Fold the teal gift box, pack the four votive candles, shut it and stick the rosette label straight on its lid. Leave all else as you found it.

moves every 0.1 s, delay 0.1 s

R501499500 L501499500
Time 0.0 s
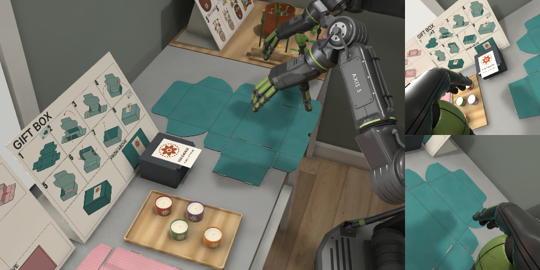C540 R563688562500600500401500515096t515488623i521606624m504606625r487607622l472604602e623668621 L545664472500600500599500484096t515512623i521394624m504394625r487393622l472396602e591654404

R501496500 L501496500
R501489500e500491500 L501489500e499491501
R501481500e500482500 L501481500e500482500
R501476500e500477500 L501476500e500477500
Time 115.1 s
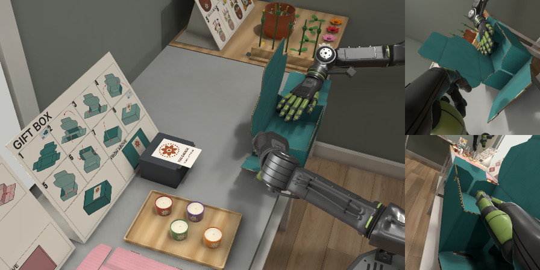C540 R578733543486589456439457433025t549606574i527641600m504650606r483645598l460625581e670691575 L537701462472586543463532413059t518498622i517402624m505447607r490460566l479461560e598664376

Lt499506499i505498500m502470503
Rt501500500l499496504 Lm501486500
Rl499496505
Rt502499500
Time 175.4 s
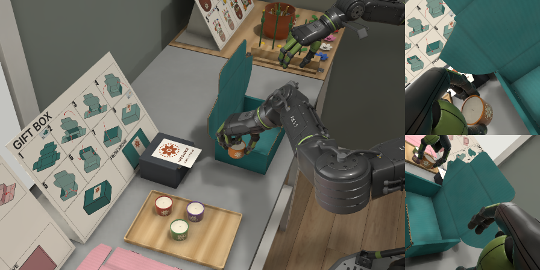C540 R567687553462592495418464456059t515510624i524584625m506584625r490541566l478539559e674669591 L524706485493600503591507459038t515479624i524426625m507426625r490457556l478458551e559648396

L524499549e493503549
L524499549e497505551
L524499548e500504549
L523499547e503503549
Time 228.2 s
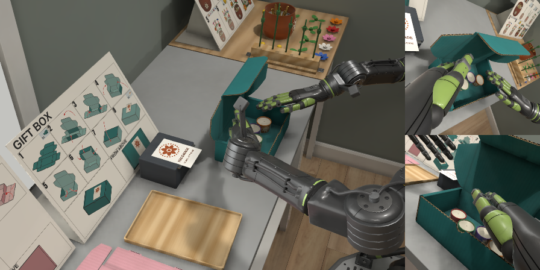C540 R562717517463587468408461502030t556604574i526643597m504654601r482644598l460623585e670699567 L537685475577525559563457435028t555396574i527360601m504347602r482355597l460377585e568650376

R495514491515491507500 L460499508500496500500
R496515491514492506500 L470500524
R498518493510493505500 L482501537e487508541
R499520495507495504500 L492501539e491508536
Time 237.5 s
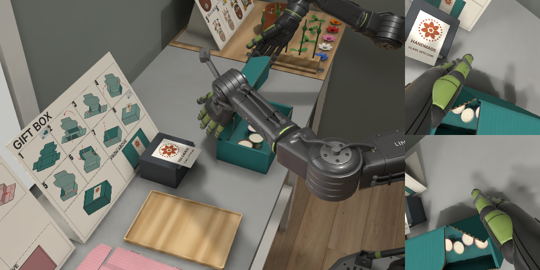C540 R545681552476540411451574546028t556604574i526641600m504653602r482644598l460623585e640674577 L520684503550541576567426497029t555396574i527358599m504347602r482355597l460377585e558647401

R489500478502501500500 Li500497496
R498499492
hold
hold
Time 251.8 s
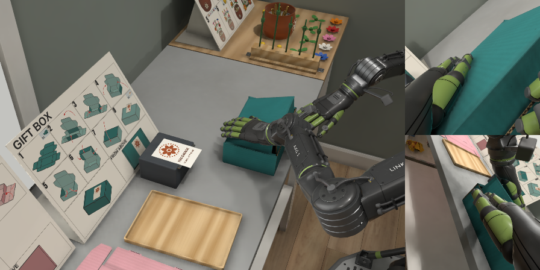C540 R585719510480598490413478455030t556604574i527643597m504653602r480642599l460622585e672693575 L538727504497597523570518431029t555396574i527357596m504347602r482355597l460377585e565672400

R503483550501492497500r502502498l501500500 L499509500503501509500
R501484551501492497500r501502498 L499509499503501509500i500501502e507511498
R500484551501492497500 L499509499503500509500t501501501
R501483552501491497500 L499510499502500510500
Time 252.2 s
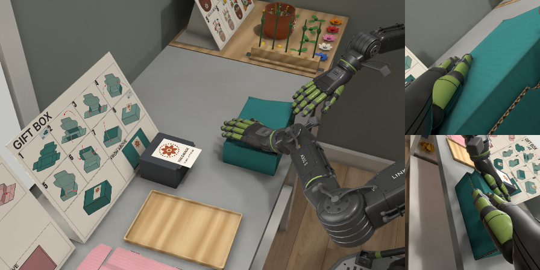C540 R587712528484598490418481446030t556604574i527643597m504653602r482644598l460623585e679676588 L537729505486595527567530432030t555396574i527356596m504347602r482355597l460377585e569677398

R501483550501491497500 L499509499501501510500
R501484546501492497500 L499509499501501510500i500502502
R501490528 L499509499500500509500t501501501
R501496508500498499500 L499508498499500507500
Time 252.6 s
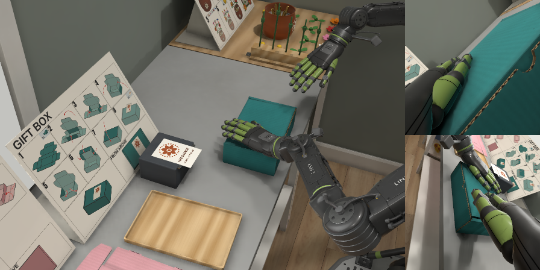C540 R588705553489599491425486435030t556604574i527643597m504653602r482645597l460623585e682665593 L536732505471590531561543434030t554396574i526356596m504347602r482355597l460377585e573683398

L500506498
Lt501501502i501502503
hold
L501506498499500501500t502502502i501502502
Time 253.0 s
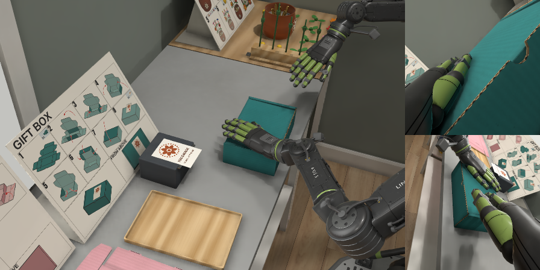C540 R588704555490599490427486434030t556604574i527643597m504653602r482645597l460623585e682665593 L535732505465588532559547434029t554395574i526356596m504347602r482355597l460377585e574685398

Lt503503502i502503503
Li502502502
Li502502502
Lt501502502
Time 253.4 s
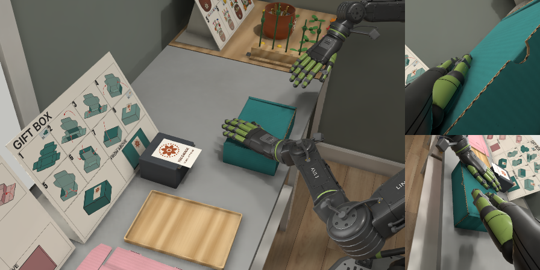C540 R588704555490599491426486434030t556604574i527643597m504653602r482645597l460623585e682665593 L535732505465588532559548434029t554396574i527356597m504347602r482355597l460377585e575686398

Lt501502502
R500499499 Lt502502502i500502502
hold
Lt502502502
Lt500501502
hold
L503499497t499501502
L504486496t498500502
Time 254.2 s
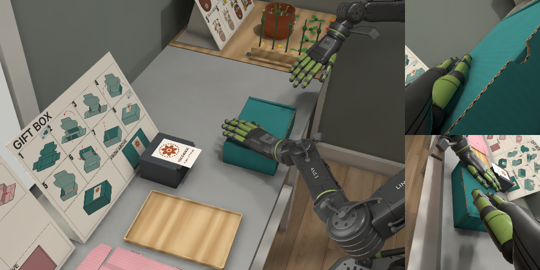C540 R588704555490599491426486434030t556604574i527643597m504653602r482645597l460623585e682665593 L535732505465588532559547434029t553396574i527357597m504347602r482355597l460377585e575685398

L507474488t497500502
R501498498 L512469476t501500500i500499500e497481474
L516473465t503500499i499499499e501479465
L518475460t504500498i499499499
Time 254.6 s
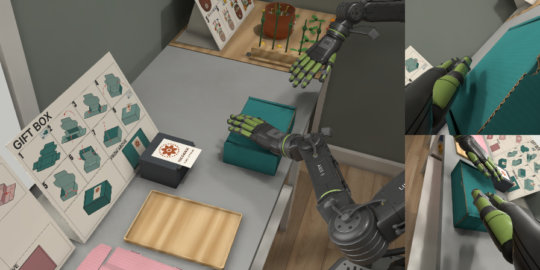C540 R587704555490599490426486434030t556604574i527643597m504653602r482645597l460623585e682665593 L539722498465588531558547434029t552396576i527357598m504347602r482355597l460377585e573680391

L520477458
L520477458i500501500
L515483468
L507492485i500501500
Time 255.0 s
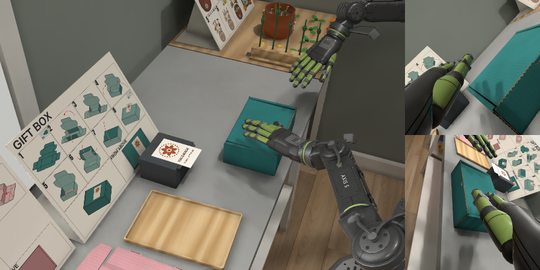C540 R588704555490599491426486434030t556604574i527643597m504653602r482645597l460623585e682665593 L546713482464588531558547434028t555396574i526359601m504347602r482355597l460377585e578671373

Li501495494
hold
hold
hold
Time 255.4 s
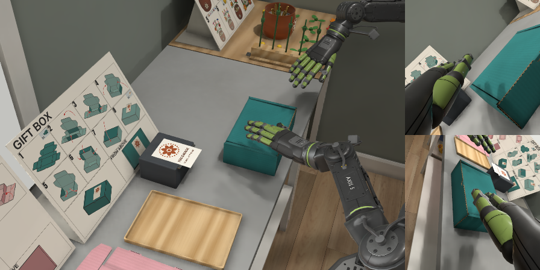C540 R587704555490599491426486434030t556604574i527643597m504653602r482645597l460623585e681665593 L547712478465588531558547434028t555396574i527359600m504347602r482355597l460377585e580669370

Li500501500
hold
L500499499i500497496
hold
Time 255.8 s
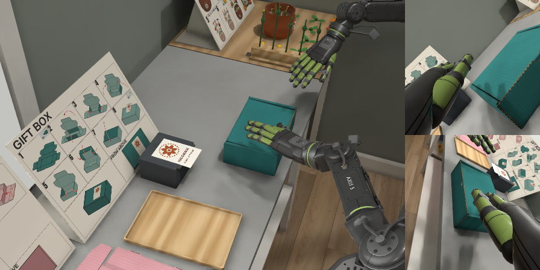C540 R588704555490599491426486434030t556604574i527643597m504653602r482645597l460623585e681665593 L547712478465588531558547434027t555396574i526362603m504347602r482355597l460377585e580669370

hold
L501499499
hold
Lt511508504i500502502m500502503r500502502
Lt523533521i499513512m501513512r501521515l501507507
